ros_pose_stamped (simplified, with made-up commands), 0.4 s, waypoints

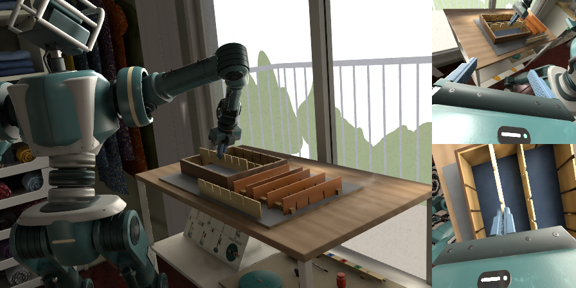R 282 -439 94, 41 26 -88, 54 -84 0, 2. L 363 66 270, -10 -86 -50, -99 8 7, 110. Base. Camera -1193 -496 479, 97 5 -23, 2 -99 -11
right_pose: {position: {x: 0.2824, y: -0.4386, z: 0.0943}, orientation: {x: -0.929, y: -0.274, z: -0.240, w: 0.069}}
right_gripper: {position: 0.0025}
left_pose: {position: {x: 0.3629, y: 0.0664, z: 0.2699}, orientation: {x: 0.600, y: -0.624, z: 0.316, w: 0.387}}
left_gripper: {position: 0.1100}
base: {forward: 0.0000, left: 0.0000, turn_left: 0.000}

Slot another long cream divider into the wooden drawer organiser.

right_pose: {position: {x: 0.2815, y: -0.4392, z: 0.0667}, orientation: {x: -0.929, y: -0.273, z: -0.241, w: 0.069}}
right_gripper: {position: 0.0005}
left_pose: {position: {x: 0.3629, y: 0.0660, z: 0.2700}, orientation: {x: 0.600, y: -0.625, z: 0.316, w: 0.387}}
base: {forward: 0.0000, left: 0.0001, turn_left: 0.000}
